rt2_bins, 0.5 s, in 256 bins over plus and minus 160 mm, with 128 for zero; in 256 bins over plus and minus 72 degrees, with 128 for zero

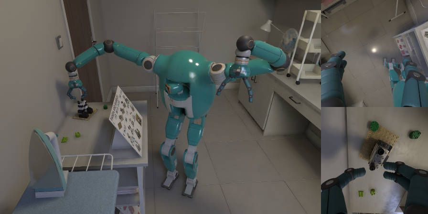R 357 -667 897, -1 3 -100, -67 74 3, 36, tips 0 -27 130, 12 26 131, -12 26 131. L 359 379 1152, 22 0 -98, 0 -100 0, 126, tips 0 75 145, 12 -74 147, -12 -74 147. Base. Camera 1335 498 1618, -77 -40 -49, -46 89 -1

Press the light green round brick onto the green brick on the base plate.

0 204 188 101 126 127 147 184 128 128 128 128 128 128 128 128 128 128 128 128 128 128 128 0 128 128 128 128 128 128 128 128 128 128 128 128
